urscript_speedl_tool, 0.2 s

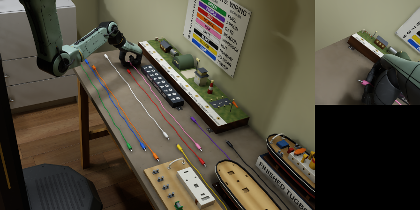R -40 919 1518, 3 100 2, 89 -4 45, 0, tips 21 44 127, 25 66 130, 8 52 83, -14 49 74. Base. Camera 916, 6 60 79, 99 -10 0

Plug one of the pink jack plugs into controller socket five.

speedl(in_tool([0.002, 0.002, -0.058, 0.00, 0.00, 0.00]), a=5)
rq_move(255)
set_thumb([0.000, 0.000, 0.000])
set_index([0.000, 0.000, 0.000])
set_middle([0.000, 0.001, -0.013])
set_ring([0.000, 0.005, -0.014])
set_base([0.000, 0.000, 0.00])
